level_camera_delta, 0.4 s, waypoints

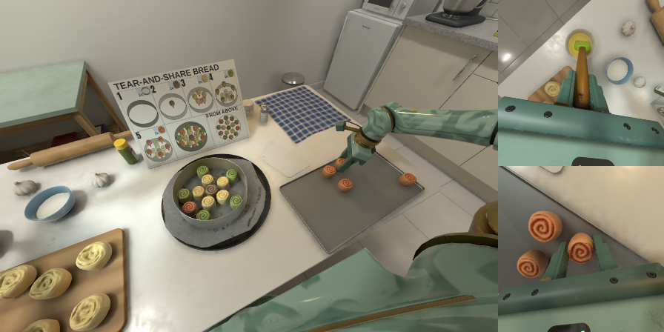R 335 517 423, -18 98 5, 29 0 96, 39. L -679 249 91, -24 96 14, 45 -2 89, 19. Base. Head -23 51. Camera 548, 0 78 62, 100 0 0

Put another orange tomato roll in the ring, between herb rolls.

R476425497500500500496 L501500500500500500490 B500500500
